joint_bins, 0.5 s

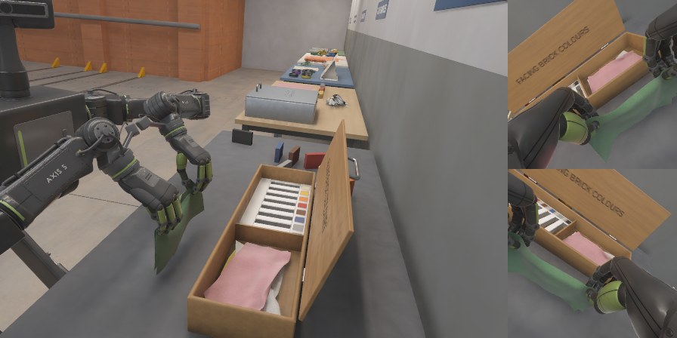R joints 79 35 -63 120 59 -92 69, 456 -62 941, -2 13 -99, 98 18 0, 0, tips 16 45 121, 21 58 124, 5 58 123, -12 56 121, -28 58 109. L joints 91 44 -76 128 62 -90 84, 439 100 944, 2 -13 -99, -100 -1 -2, 0, tips 16 -43 122, 21 -57 125, 4 -58 124, -12 -55 121, -28 -55 109. Torso joints 310. Base. Camera 821 -620 1357, -27 88 -39, 94 32 7

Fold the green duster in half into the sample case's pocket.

127 129 129 128 128 129 127 0 128 128 128 128 128 128 128 128 128 128 128 128 128 128 128 128 126 128 127 128 127 128 0 128 128 128 128 128 128 128 128 128 128 128 128 128 128 128 128 128 128 128
